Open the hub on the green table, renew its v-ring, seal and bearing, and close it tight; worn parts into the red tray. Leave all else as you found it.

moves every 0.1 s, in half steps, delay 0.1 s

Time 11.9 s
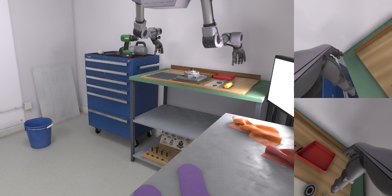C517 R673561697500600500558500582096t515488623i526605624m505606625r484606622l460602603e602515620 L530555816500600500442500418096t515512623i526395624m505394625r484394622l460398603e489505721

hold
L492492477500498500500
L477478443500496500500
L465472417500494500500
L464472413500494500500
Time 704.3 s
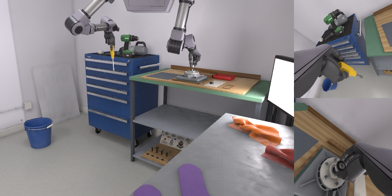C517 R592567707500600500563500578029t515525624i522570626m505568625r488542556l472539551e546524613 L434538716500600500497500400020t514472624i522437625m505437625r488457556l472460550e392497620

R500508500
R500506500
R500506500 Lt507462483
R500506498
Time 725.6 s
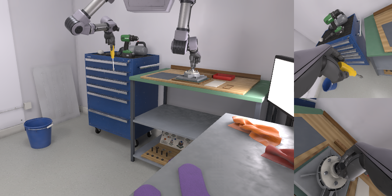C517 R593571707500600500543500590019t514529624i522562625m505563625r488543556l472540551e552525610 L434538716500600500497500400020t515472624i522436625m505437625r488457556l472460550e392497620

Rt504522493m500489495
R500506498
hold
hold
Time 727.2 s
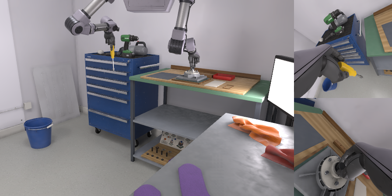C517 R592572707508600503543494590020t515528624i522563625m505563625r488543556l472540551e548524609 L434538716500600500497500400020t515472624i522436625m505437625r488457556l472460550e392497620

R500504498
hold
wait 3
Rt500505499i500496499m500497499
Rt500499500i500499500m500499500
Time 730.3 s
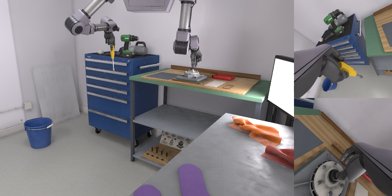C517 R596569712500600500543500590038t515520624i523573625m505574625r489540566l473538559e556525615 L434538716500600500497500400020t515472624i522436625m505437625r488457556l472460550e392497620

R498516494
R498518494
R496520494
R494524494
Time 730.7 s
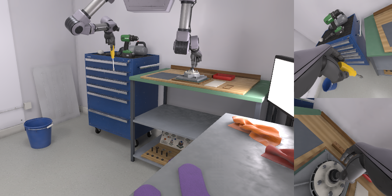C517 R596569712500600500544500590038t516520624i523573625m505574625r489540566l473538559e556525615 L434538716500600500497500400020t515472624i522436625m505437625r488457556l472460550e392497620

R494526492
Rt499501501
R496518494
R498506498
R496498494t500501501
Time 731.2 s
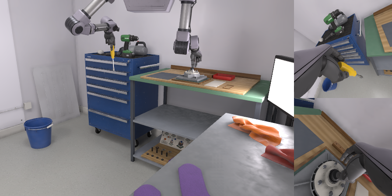C517 R596569712499600499543501590038t515521624i523573625m505574625r489540566l473538559e556525615 L434539716500600500497500400020t515472624i522436625m505437625r488457556l472460550e392497620

R493494488
R489494479
R486500473t500499500
R487506475t500499499
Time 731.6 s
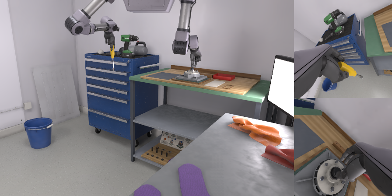C517 R594568709500600500543500590037t515522625i523573625m505574625r489540566l473538559e554525613 L434538716500600500497500400020t515472624i522436625m505437625r488457556l472460550e392497620

R493514486
R498516498
R500518500
R500514500
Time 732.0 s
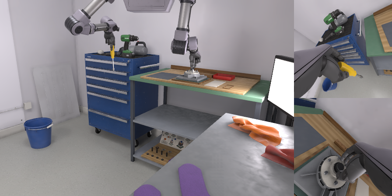C517 R593571707500600500543500590038t515521624i523573625m505574625r489540566l473538559e552525610 L434538716500600500497500400020t515472624i522436625m505437625r488457556l472460550e392497620

hold
hold
hold
Rt500503500i500496500m500496500
Rt500504500i500495500m500495500
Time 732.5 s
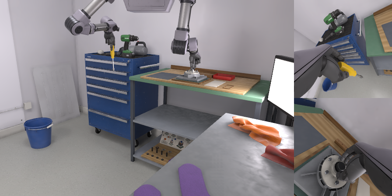C517 R593572707500600500543500590038t515521624i523573625m505573625r489540566l473538559e552525609 L434538716500600500497500400020t515472624i522436625m505437625r488457556l472460550e392497620

Rt500504500i500495500m500495500
Rt500504500i500495500m500495500
Rt500503500i500495500m500495500
Rt500504500i499495500m500495500
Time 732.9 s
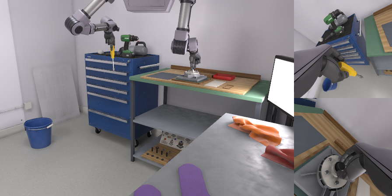C517 R593572707500600500543500590026t515526624i522566625m505567625r489540566l473538559e552525609 L434538716500600500497500400020t515472624i522436625m505437625r488457556l472460550e392497620

Rt500504500i500499500m500495500
Rt500499500m500494500
Rt502514496i499491497m500494497r500500499l500500499
Rt503528490i499484495m500488494r500500497l500500497
Rt503531488i499483494m500487493
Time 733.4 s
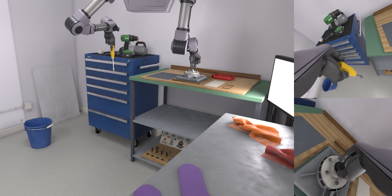C517 R593572707500600500543500590020t515528624i522564625m505562625r489540565l473538559e552525610 L434538716500600500497500400020t515472624i522436625m505437625r488457556l472460550e392497620

Rt503527490i499485495m500488494r500500497l500500498
Rr500500497l500500498
Rl500500498
Rr500500497l500500498
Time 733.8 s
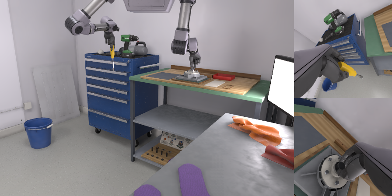C517 R593572707500600500543500590019t515529624i522564625m505562625r489540561l473538555e552525609 L434538716500600500497500400020t515472624i522436625m505437625r488457556l472460550e392497620

hold
Rr500501497l500501498
R500498500
R500496500
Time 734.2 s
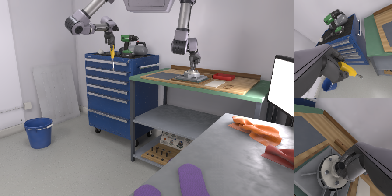C517 R593572707500600500543500590019t515529624i522564625m505562625r488541558l473538553e552525609 L434538716500600500497500400020t515472624i522436625m505437625r488457556l472460550e392497620

R500494502r500501498l500501498
Rt503530488i499482494m500486493
Rt504533486i498480493m500484492r500501499l500501499
Rt505537483i498479492m500482491r500501500
Rl500501500
R500496500t502520494i499489497m500491496
R500498500t500499500i500500501m500499500r500499500l500499500
R500500502i500501500m500501500l500499500
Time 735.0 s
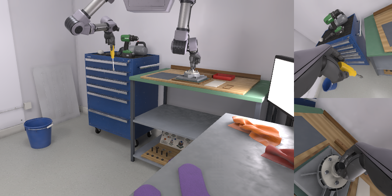C517 R593572707500600500543500590020t514529624i522564626m505563625r488543556l472540551e552525610 L434538716500600500497500400020t515472624i522436625m505437625r488457556l472460550e392497620

hold
Rt500500499i500501499m500501499
Ri500501500m500501500
Rt500496500i500505500m500505500
Rt501493500i501508500m500509500r500499505l500499504
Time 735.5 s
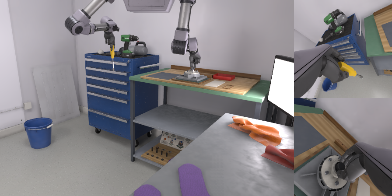C517 R593572707500600500543500590025t514525624i522566626m505565625r488542556l472539551e552525610 L434538716500600500497500400020t515472624i522436625m505437625r488457556l472460550e392497620

R500492498t501491501i501508500m500510500
R500476498t500496501m500506500r500499506l500499505
R500464500r500499505l500499505
R500460502t500501500r500499504
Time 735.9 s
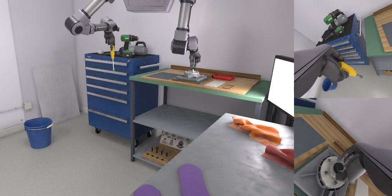C517 R593569707500600500543500590042t515518625i523575626m505575625r489540562l473538556e552524610 L434538716500600500497500400020t515472624i522436625m505437625r488457556l472460550e392497620

R500466500r500500503
Rl500500501
hold
hold
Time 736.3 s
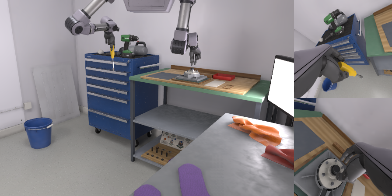C517 R593563707500600500543500590041t515519624i523575626m505575625r489540566l473537559e551524610 L434538716500600500497500400020t515472624i522436625m505437625r488457556l472460550e392497620

hold
R539500480500496500500
R578500460500494500500
R599498450498494500500
R595498451500494502500
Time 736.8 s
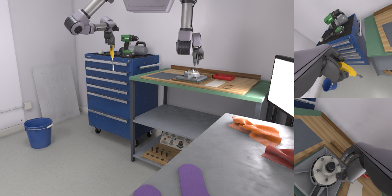C517 R601564703500600500541500591041t515519624i523575626m505575625r489540566l473538559e563525605 L434538716500600500497500400020t515472624i522436625m505437625r488457556l472460550e392497620

R595500451500494500500
R591500455500496500500
R556500473500498500500
R519500491
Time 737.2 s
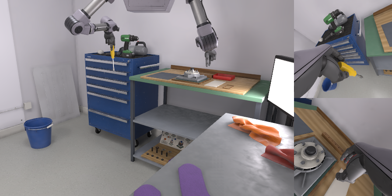C517 R621563692500600500538500593041t515519624i523575626m505575625r489540566l473538559e594515590 L434538716500600500497500400020t515472624i522436625m505437625r488457556l472460550e392496620

hold
R498500500
hold
R500492500e502492500 L500492500e500492500
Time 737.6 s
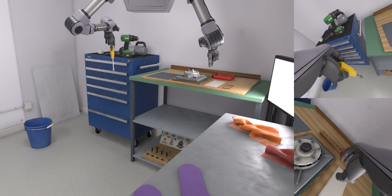C517 R623563691500600500537500593041t515519624i523575626m505575625r489540566l473538559e597513589 L434538716500600500497500400020t515472624i522436625m505437625r488457556l472460550e392497620

R500480500e502478500 L500478500e500480500
R500466500e500464500 L500466500e500464500
R500456500e502456498 L500454500e494452504
R500446500e508452498 L498444500e481438511
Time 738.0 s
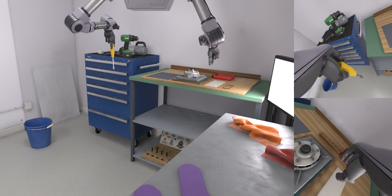C517 R623559691500600500537500593041t515519624i523575626m505575625r489540566l473538559e598509589 L434534716500600500497500400020t515472624i522436625m505437625r488457556l472460550e392493620

R500450500e506454498 L500448500e488446507
R498456500e502456500 L500456500e498456502
R500460500e500458500 L500460500e502460500
R500456502e502456500 L500456500e496454502
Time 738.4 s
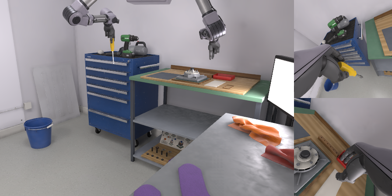C517 R623549691500600500537500593041t515519624i523575626m505575625r489540566l473538559e599499588 L434524716500600500497500400020t515472624i522436625m505437625r488457556l472460550e390482622

R500458502e502458500 L500458500e498456502
R500460500e500458500 L500460500e502460500
R500460500e498458500 L500460500e504462498
R500458500e500458500 L500458502e500458500
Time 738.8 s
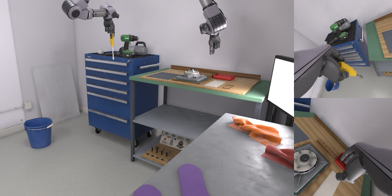C517 R623540691500600500537500593041t515519624i523575626m505575625r489540566l473538559e599490589 L434515716500600500497500400020t515472624i522436625m505437625r488457556l472460550e389472622

R498458500e500458500 L500458502e500458500
R498466500e496460500 L500466500e510468495
R500482500e492470502 L500480498e519484489
hold
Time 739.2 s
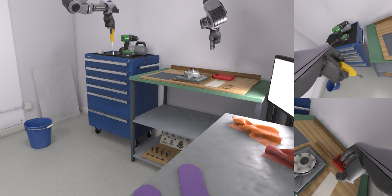C517 R623531691500600500537500593041t515519624i523575626m505575625r489540566l473538559e598481589 L434506716500600500497500400020t515472624i522436625m505437625r488457556l472460550e390464621

L500498500
hold
hold
R500498500
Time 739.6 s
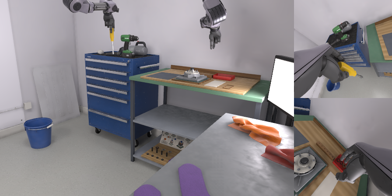C517 R623531691500600500537500593041t515519624i523575626m505575625r489540566l473538559e597480589 L434506716500600500497500400020t515472624i522436625m505437625r488457556l472460550e392464620

B500500499
B499499494
B498498486
B497497477
B495496468
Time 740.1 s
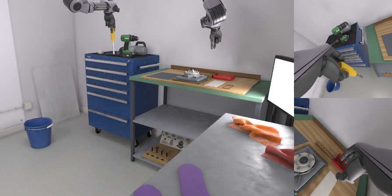C517 R625530689500600500539500592041t515519624i523575626m505575625r489540566l473538559e597480587 L436505717500600500495500400020t515472624i522436625m505437625r488457556l472460550e392464622

B494495460
B493493453
B492492445
B490492439
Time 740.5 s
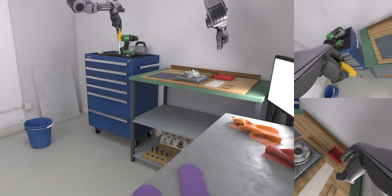C517 R633530672500600500549500587041t515519624i523575626m505575625r489540566l473538559e594480574 L449505721500600500484500401020t515472624i522436625m505437625r488457556l472460550e395464632

B489492434
B489491428
B489490424
B488490421
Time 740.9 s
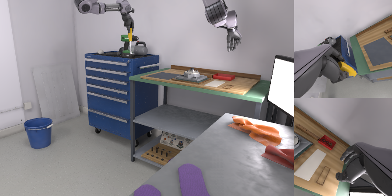C517 R643530641500600500565500576041t515519624i523575626m505575625r489540566l473538559e587480552 L472505725500600500465500406020t515472624i522436625m505437625r488457556l472460550e402464648

B487490418
B487489416
B487489415
B487489416
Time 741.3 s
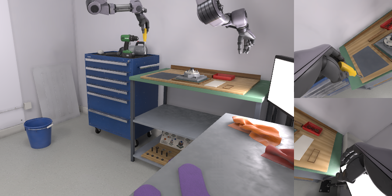C517 R648530601500600500581500558041t515519624i523575626m505575625r489540566l473538559e571480529 L501505724500600500444500417020t515472624i522436625m505437625r488457556l472460550e415464666

B487490418
B487490418
B488490421
B488490424
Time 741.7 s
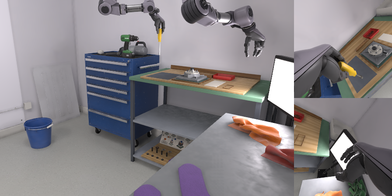C517 R642530561500600500593500537041t515519624i523575626m505575625r489540566l473538559e550480509 L530505715500600500425500434020t515472624i522436625m505437625r488457556l472460550e432464680

B489491430
B490492436
B492492442
B492493448
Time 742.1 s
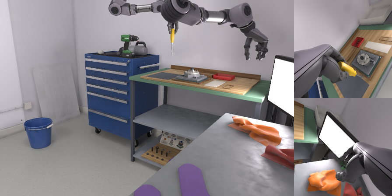C517 R629530528500600500599500516041t515519624i523575626m505575625r489540566l473538559e529480496 L552505702500600500413500451020t515472624i522436625m505437625r488457556l472460550e449464689

B493494456
B494495461
B496496469
B497497479
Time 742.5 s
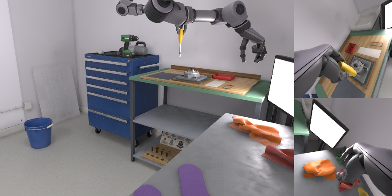C517 R617530508500600500600500502041t515519624i523575626m505575625r489540566l473538559e513480491 L565505691500600500407500463020t515472624i522436625m505437625r488457556l472460550e461464692

B498498488
hold
hold
L525518527503508499500
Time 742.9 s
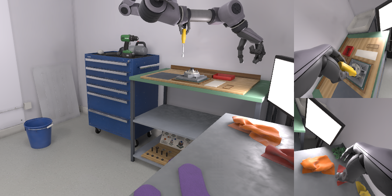C517 R613530502500600500600500498041t515519624i523575626m505575625r489540566l473538559e508480490 L569505688500600500405500467020t515472624i522436625m505437625r488457556l472460550e465464693

L549540553504518500500
L561548565506522501500
L556554560504520500500
L539570540503512499500
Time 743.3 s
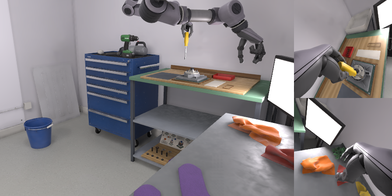C517 R614530503500600500600500498041t515519624i523575626m505575625r489540566l473538559e509480490 L577512697499600503403500478020t515472624i522436625m505437625r488457556l472460550e472465697

L524582524503506499500
L508566506
L503536503
L501514503
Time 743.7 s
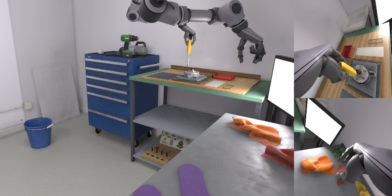C517 R614530502500600500600500498041t515519624i523575626m505575625r489540566l473538559e509480490 L583527703500600504401500483020t515472624i522436625m505437625r488457556l472460550e478475688

hold
hold
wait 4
L499500497
hold
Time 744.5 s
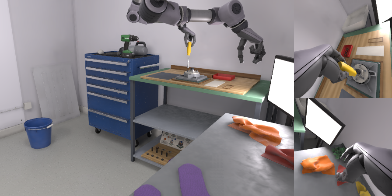C517 R613530502500600500600500498041t515519624i523575626m505575625r489540566l473538559e509480490 L583529703500600504401501483020t515472624i522436625m505437625r488457556l472460550e478476686

hold
hold
L502502501499454502500
L504504500501408503500
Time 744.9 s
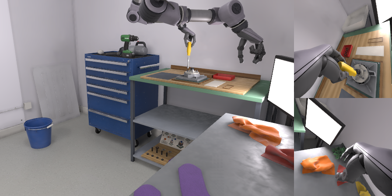C517 R613530502500600500600500498041t515519624i523575626m505575625r489540566l473538559e509480490 L583529703500600504401501483020t515472624i522436625m505437625r488457556l472460550e478476686

L504504495501388503500
L501502498502386501500
L499502502502384501500
L498504499501386503500
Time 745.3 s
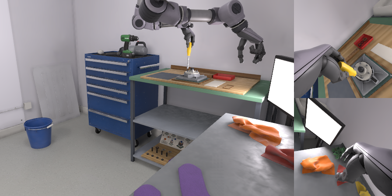C517 R613530502500600500600500498041t515519624i523575626m505575625r489540566l473538559e509480490 L583530703496600502439499421020t515472624i522436625m505437625r488457556l472460550e490489662

L500504500501386503500
L499504502502386501500
L499506502502386501500
L499508502501392503500
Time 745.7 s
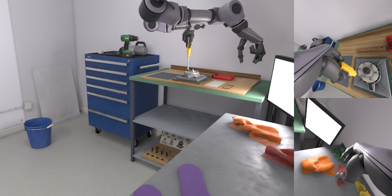C517 R614530502500600500600500498041t515519624i523575626m505575625r489540566l473538559e509480490 L583531703496600498516499401020t515472624i522436625m505437625r488457556l472460550e511492653

L500504500501432503500
L497500501501474503500
hold
L502500501499500502500
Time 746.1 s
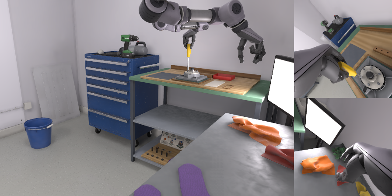C517 R613530502500600500600500498041t515519624i523575626m505575625r489540566l473538559e509480490 L582532703497600497563500422020t515472624i522436625m505437625r488457556l472460550e524490655

hold
hold
L500502500
L499506502
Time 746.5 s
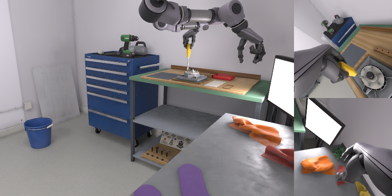C517 R613530502500600500600500498041t515519624i523575626m505575625r489540566l473538559e509480490 L582532703496600497563500422020t515472624i522436625m505437625r488457556l472460550e524490655

L499508502
L500508500503508499500
L501504498501550498500
L499506497500594500500
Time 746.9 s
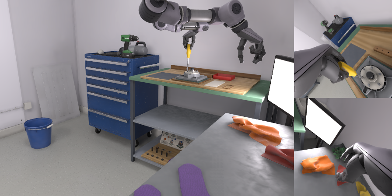C517 R614530502500600500600500498041t515519624i523575626m505575625r489540566l473538559e509480490 L583533703496600497561500421020t515472624i522437625m505437625r488457556l472460550e524490655

L497506497500616500500
L500504496500622500500
L497504497500624500500
L497504497499622497500
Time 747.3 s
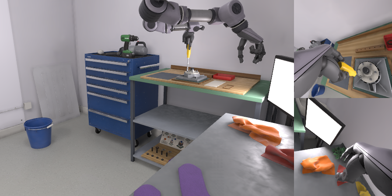C517 R614530502500600500600500498041t515519624i523575626m505575625r489540566l473538559e509480490 L583533703495600500489500401020t515472624i522437625m505437625r488457556l472460550e505492653

L497504497499624497500
L497504497498624499500
L497504497498624499500
L495504498498622499500
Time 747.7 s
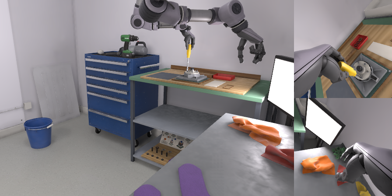C517 R613530502500600500600500498041t515519624i523575626m505575625r489540566l473538559e509480490 L583534703497600504415499447020t515472624i522437625m505438625r488457556l472460550e484486670

L495504498496614498500
L496504500496610498500
L496506500498608499500
L496504500497612501500
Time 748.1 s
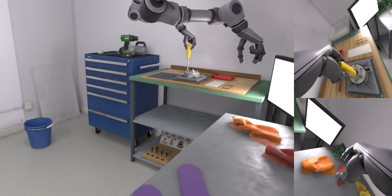C517 R614530502500600500600500498041t515519624i523575626m505575625r489540566l473538559e509480490 L583534702501600505404499527020t515472624i522437625m505438625r488457556l472460550e481470695

L496504498497612501500
L496504500497618501500
L496504498497622501500
L498504499497626503500
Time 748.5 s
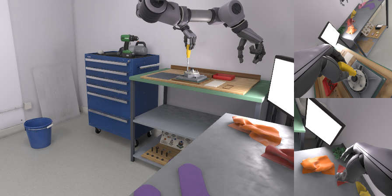C517 R614531502500600500600500498041t515519624i523575626m505575625r489540566l473538559e509480490 L582534703505600504454499589020t515472624i522437625m505437625r488457556l472460550e496468702

L499504497497598503500
L500502496498550504500
hold
hold
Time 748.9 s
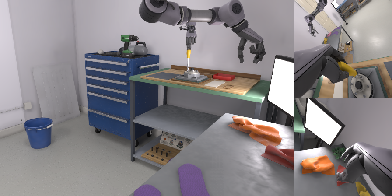C517 R614530502500600500600500498041t515519624i523575626m505575625r489540566l473538559e509480490 L582534702505600499519500598020t515472624i522436625m505437625r488457556l472460550e516475694

hold
hold
L498498499
L498494499500492500500
